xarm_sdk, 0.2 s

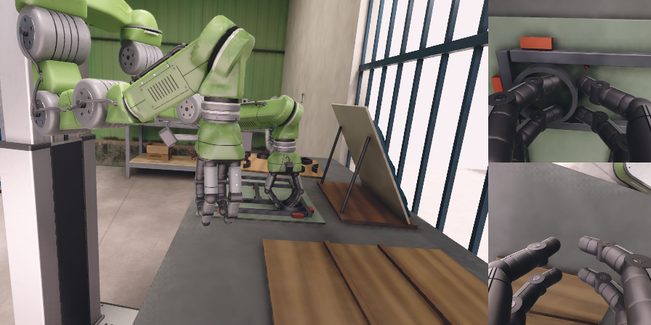R 522 -384 125, 0 0 -100, -47 88 0, 17, tips 18 -16 147, 18 17 147, -18 16 146, -18 -16 146. L 623 -10 27, 7 2 -100, -98 -18 -7, 12, tips 18 13 145, 18 -15 146, -18 -14 146, -18 14 145. Base. Camera 639 -847 314, -16 97 -21, 98 17 7
right.set_servo_cartesian([522.0, -384.4, 125.4, 179.7, -0.1, -152.2])
right.set_gripper_position(115)
right.move_thumb(18.4, -16.4, 146.6)
right.move_index(18.4, 16.6, 146.8)
right.move_middle(-18.4, 16.5, 146.4)
right.move_ring(-18.4, -16.4, 146.5)
left.set_servo_cartesian([623.1, -10.3, 26.9, -176.1, 0.2, -79.6])
left.set_gripper_position(81)
left.move_thumb(18.3, 13.2, 144.9)
left.move_index(18.4, -14.9, 145.9)
left.move_middle(-18.4, -14.3, 145.7)
left.move_ring(-18.4, 13.6, 145.4)
base.move(0.0, 0.0, 0.0)

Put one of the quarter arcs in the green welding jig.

right.set_servo_cartesian([522.3, -384.5, 125.6, 179.8, -0.1, -152.2])
right.set_gripper_position(114)
right.move_thumb(18.4, -16.5, 146.6)
right.move_index(18.4, 16.9, 147.1)
right.move_middle(-18.4, 16.1, 146.6)
right.move_ring(-18.4, -16.7, 146.5)
left.set_servo_cartesian([623.0, -8.5, 39.0, -176.1, 0.2, -79.6])
left.set_gripper_position(71)
left.move_thumb(18.4, 12.0, 144.8)
left.move_index(18.4, -14.7, 146.0)
left.move_middle(-18.4, -14.2, 146.0)
left.move_ring(-18.4, 13.6, 145.5)
base.move(0.0, 0.1, 0.0)
